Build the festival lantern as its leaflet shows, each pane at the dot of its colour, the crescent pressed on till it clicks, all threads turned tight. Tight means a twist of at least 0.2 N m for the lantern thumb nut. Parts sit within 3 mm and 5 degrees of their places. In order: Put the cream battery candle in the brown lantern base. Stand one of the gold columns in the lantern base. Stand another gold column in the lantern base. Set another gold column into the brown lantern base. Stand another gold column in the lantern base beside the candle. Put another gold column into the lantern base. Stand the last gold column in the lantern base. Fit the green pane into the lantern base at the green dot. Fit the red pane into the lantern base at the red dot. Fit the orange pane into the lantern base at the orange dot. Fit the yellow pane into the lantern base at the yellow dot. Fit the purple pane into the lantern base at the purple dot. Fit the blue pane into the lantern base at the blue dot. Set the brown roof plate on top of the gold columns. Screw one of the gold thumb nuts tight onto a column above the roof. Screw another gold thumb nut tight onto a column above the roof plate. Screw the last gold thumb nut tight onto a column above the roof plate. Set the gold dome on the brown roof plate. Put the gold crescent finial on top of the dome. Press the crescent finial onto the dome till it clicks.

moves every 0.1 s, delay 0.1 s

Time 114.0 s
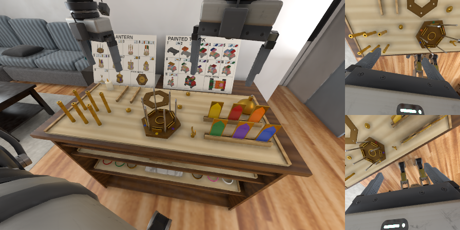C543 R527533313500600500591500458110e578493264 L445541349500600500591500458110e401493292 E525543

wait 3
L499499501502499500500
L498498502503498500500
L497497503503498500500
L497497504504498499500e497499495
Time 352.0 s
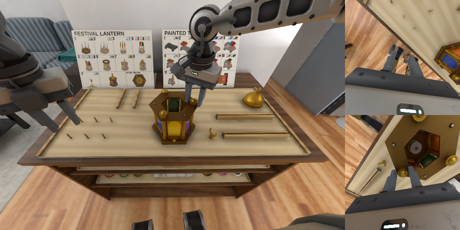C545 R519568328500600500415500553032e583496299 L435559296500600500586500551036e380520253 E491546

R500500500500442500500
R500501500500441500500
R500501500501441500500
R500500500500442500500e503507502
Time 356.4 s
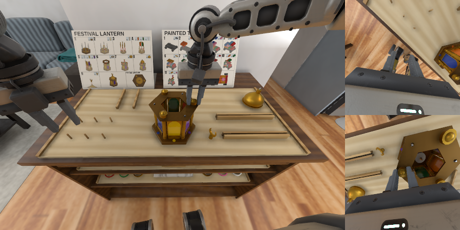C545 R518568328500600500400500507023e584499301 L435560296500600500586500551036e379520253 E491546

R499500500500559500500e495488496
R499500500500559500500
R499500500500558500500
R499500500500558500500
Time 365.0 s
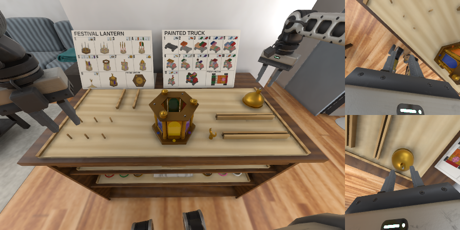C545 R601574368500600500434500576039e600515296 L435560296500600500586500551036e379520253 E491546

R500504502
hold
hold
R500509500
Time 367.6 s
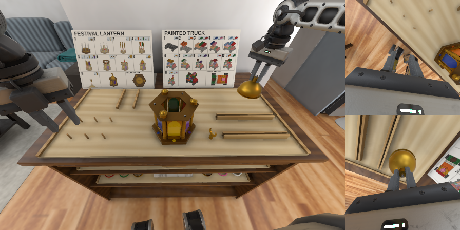C545 R582565361501600501434500576017e603509292 L435559296500600500586500551036e379520253 E491546

R452482480
R451482481e491484500
R452482481
R452482480
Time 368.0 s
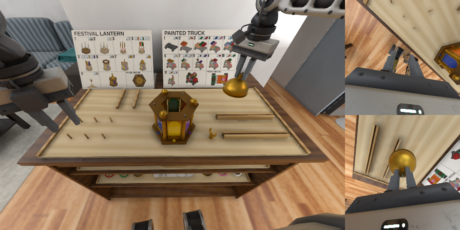C545 R561557353501600501435500576017e601503291 L435559296500600500586500551036e379520253 E491546

R452482480
R452482481
R452481481
R452481480e475483505
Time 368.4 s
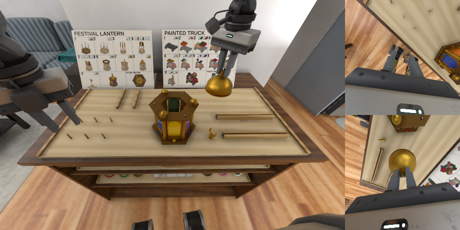C545 R543551345501600500435500576017e593496294 L435559296500600500586500551036e379520253 E491546

R453482480e473482504
R453482481e471484504
R453483481499500501500e469486504
R453486481
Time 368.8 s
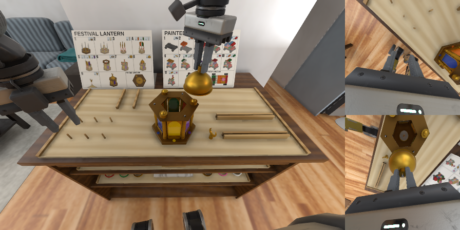C545 R519542335501600500435500576017e581489296 L435559296500600500586500551036e379520253 E491546

R458503483
R467520487
R482527493
R494525498
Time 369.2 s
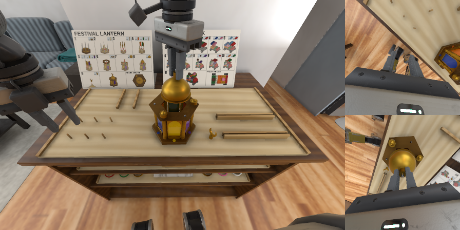C545 R503544328501600500435501576017e569487298 L435559296500600500586500551036e380520253 E491546

R500515499
hold
hold
hold
hold
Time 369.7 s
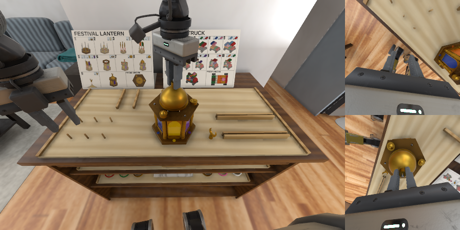C545 R502551328500600500435500576017e568489300 L435559296500600500586500551036e380520253 E491546

R500503501501500500500
R500506501
R500507500
R500507500
hold
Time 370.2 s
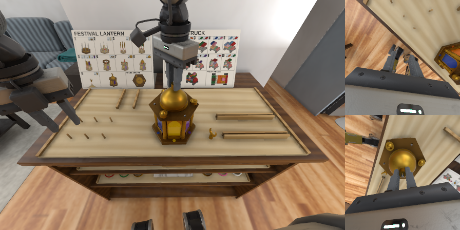C545 R502553328500600501435500576017e568489300 L435559296500600500586500551036e379520253 E491546

hold
hold
R500500500500500500517
hold
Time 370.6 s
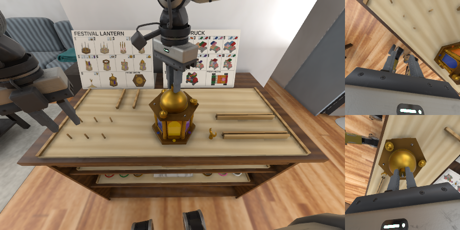C545 R502554328500600501435500576017e568490301 L435559296500600500586500551036e379520253 E491546

hold
hold
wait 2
R500489500
R501477499500499500500
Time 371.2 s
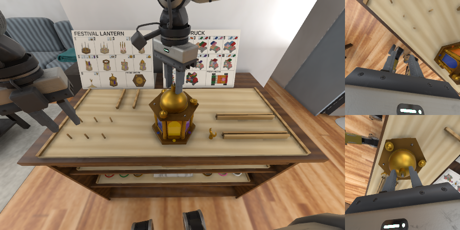C545 R502554328500600501435500576034e568490301 L435559296500600500586500551036e379520253 E491546

R506468497500496500500
R513468496500491500497
R522490494500479500500
R529516491500467499496
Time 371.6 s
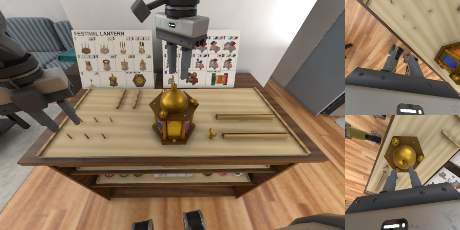C545 R505542327500600501429500571033e571486298 L435559296500600500586500551036e380520253 E491546

R533531490500462499500e535518498
R534536489500463500500e536520496
R535538489500464500500
R534538489500464500496
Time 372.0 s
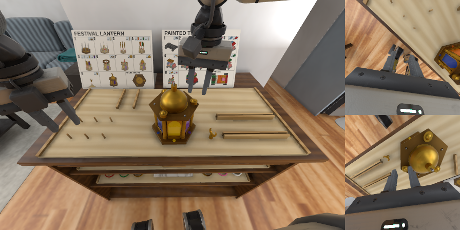C545 R519553323500600501403500525029e586493297 L435559296500600500586500551036e379520253 E491546

R533538489499464500500
R531539490500465499500
R525542493500473499500
R517543495500483500500e513519496
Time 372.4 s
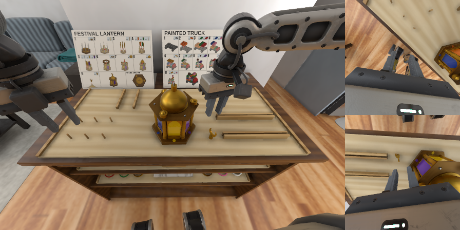C545 R535572318500600500406500466025e600506293 L435559296500600500586500551036e379520253 E491546

R509536497500491500500e507513499
R504525498e501509502
R501513500
hold
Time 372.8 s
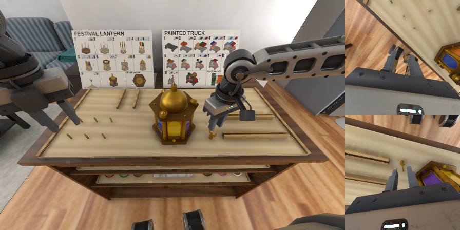C545 R538586316500600500411500455025e604512292 L435560296500600500586500551036e379520253 E491546

R500500500
hold
R500501500
R500510500
R500520500
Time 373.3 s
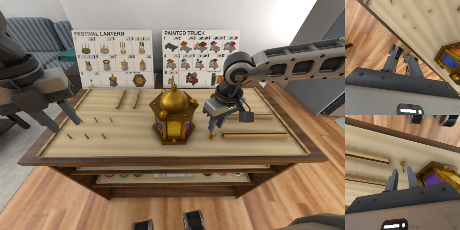C545 R538587317500600500411500455025e604513293 L435560296500600500586500551036e379520253 E491546

R500523500
R500521499
R500513499
hold
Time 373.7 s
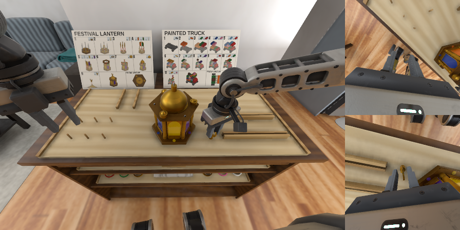C545 R538597316500600500411500455025e603517295 L435560296500600500586500551036e379520253 E491546

hold
R500500500500500500475
hold
hold
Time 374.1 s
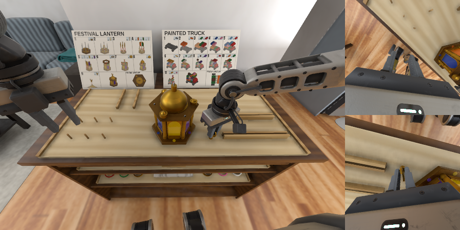C545 R538597316500600500411500455003e603517295 L435560296500600500586500551036e379520253 E491546

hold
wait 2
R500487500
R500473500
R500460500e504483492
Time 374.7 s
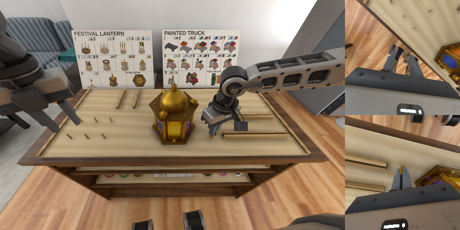C545 R538593316500600500411500455003e603517294 L435560296500600500586500551036e379520253 E491546

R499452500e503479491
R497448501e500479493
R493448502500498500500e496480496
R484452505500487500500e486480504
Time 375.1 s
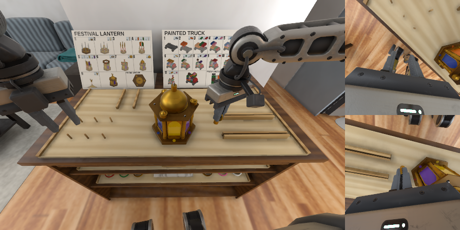C545 R537572317500600501411500455004e604509291 L435560296500600500586500551036e379520253 E491546

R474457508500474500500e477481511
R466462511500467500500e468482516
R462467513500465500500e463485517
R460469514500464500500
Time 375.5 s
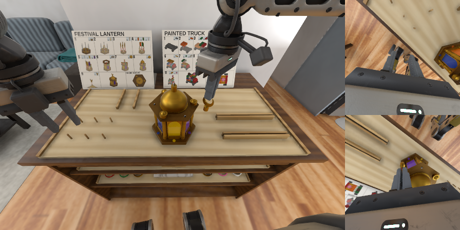C545 R525553320500600500435500424003e595500294 L435560296500600500586500551036e379520253 E491546

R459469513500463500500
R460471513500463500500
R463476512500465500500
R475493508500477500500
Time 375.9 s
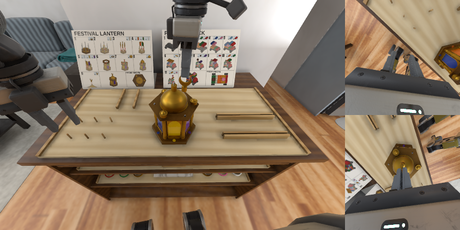C545 R507540326500600499486500401003e577495301 L435559296500600500586500551036e380520253 E491546

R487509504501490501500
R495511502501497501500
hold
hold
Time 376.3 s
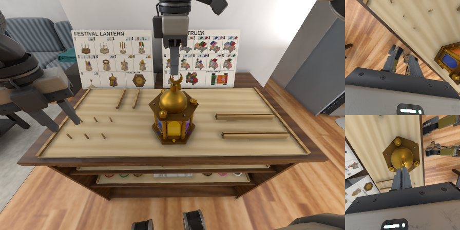C545 R502541328501600500502500400003e569496304 L435559296500600500586500551036e379520253 E491546

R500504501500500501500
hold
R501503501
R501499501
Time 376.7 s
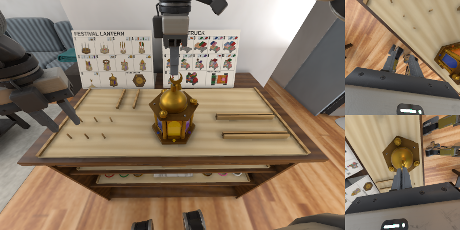C545 R502540328500600500502500400003e569496304 L435559296500600500586500551036e379520253 E491546

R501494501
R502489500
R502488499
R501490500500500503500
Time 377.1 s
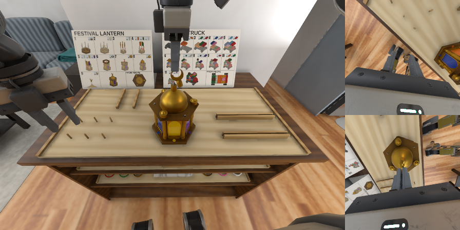C545 R502537328500600500502500400003e569495303 L435559296500600500586500551036e379520253 E491546

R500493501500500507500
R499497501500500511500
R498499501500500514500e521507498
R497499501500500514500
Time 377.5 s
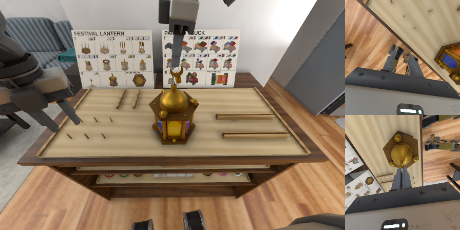C545 R502535328490599500502500400003e574496303 L435559296500600500586500551036e380520253 E491546

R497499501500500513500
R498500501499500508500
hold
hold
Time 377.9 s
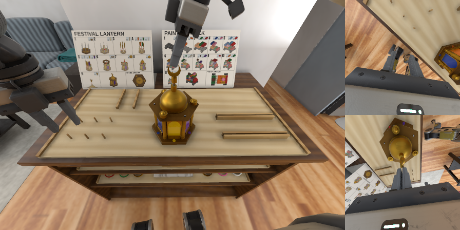C545 R501535328472596499502500400003e581500302 L435560296500600500586500551036e379520253 E491546

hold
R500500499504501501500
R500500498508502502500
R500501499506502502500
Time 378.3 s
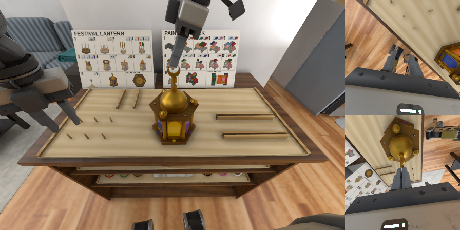C545 R501535328472596501501502400003e582500301 L435560296500600500586500551036e380520253 E491546

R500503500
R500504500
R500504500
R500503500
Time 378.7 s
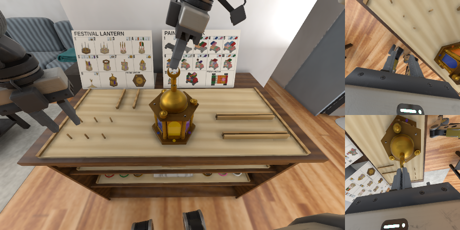C545 R501536328470595507500507400003e584500301 L435560296500600500586500551036e379520253 E491546

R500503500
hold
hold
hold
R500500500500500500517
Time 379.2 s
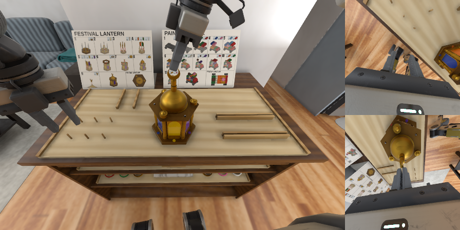C545 R501537328470595507500507400003e584500301 L435560296500600500586500551036e379520253 E491546

hold
hold
hold
R501503500500500497500
